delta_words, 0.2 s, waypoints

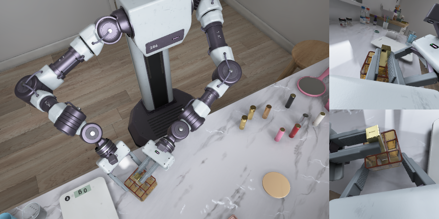R -183 857 321, 57 68 -46, -63 0 -78, 83. L -165 811 297, -64 7 -77, -77 0 64, 20. Camera 880, -7 81 58, 100 9 0

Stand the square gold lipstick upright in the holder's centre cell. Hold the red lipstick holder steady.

R right 0 tipaway 0 close 5 L near 1 tipaway 0 open 16
